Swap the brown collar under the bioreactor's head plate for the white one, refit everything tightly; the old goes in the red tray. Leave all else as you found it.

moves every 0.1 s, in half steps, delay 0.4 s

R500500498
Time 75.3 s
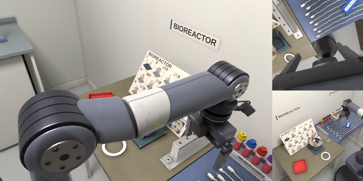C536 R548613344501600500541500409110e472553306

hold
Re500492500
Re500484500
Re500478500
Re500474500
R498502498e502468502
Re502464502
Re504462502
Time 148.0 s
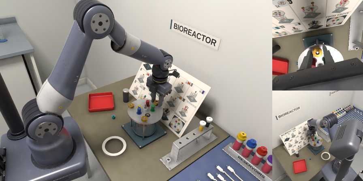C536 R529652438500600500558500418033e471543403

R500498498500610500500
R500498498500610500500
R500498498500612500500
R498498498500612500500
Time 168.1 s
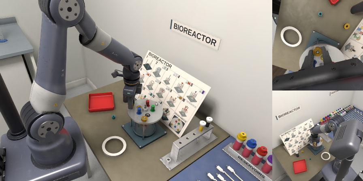C536 R499652433501600500517500599030e452533397

hold
R500498500500544500500
R500498500500590500500
R500500498500606500500
R500500498500606498500
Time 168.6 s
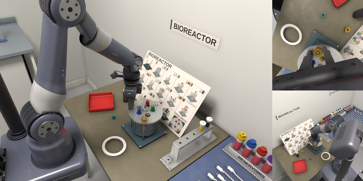C536 R499652433500600500513500599033e452533397

R500500498498606500500
R500498498498608500500
R500500498500608500500
R500500498500608500500
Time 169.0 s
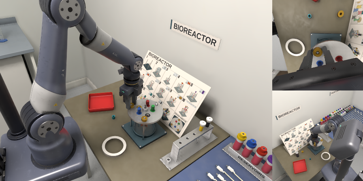C536 R499652433500600500569500572033e452533397

R500498498500608500500
R500498498500608500500
R500500498500608500500
R500500498498606500500
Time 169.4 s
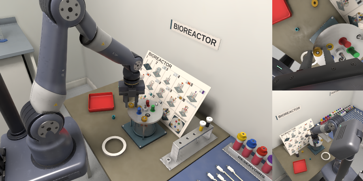C536 R499652433500600500600500500033e452533397

R500500500498608500500
R500498500500608498500
R500498498500608498500
R498498498500608500500
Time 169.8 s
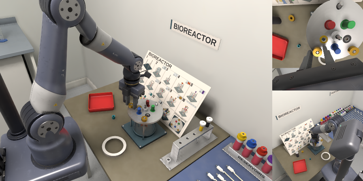C536 R499652433500600500562500421033e452533397

R498500498500608500500
R500500498500608500500
R500500498500608500500
R500500498500610500500
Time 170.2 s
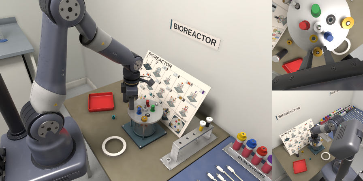C536 R499652433500600500496500400033e452533397

R500498498500610500500
R500498498500606500500
R500498500500608500500
R500500500498608500500
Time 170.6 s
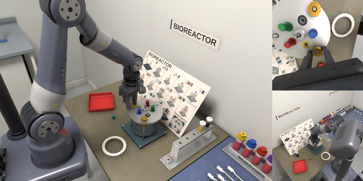C536 R499652433500600500425500434033e452533397

R500500498498608500500
R500500498500600498500
R500498498500562498500
R500498498500522500500
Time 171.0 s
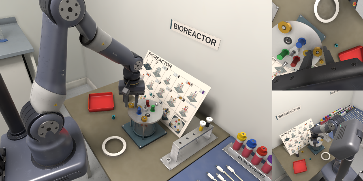C536 R499652433500600500402500520033e452533398

hold
R500500498500500500467
hold
hold
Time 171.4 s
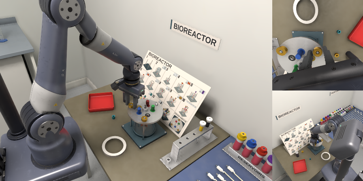C536 R499652433500600500422500562033e452533397

hold
hold
hold
hold
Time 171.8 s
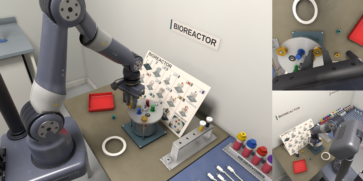C536 R499652433500600500422500563026e452533397

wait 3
R500498496500454500500
R500498496500410500500
R500498496500394500500
R500498496500390500500
R500498498500392500500
R500500498500392502500
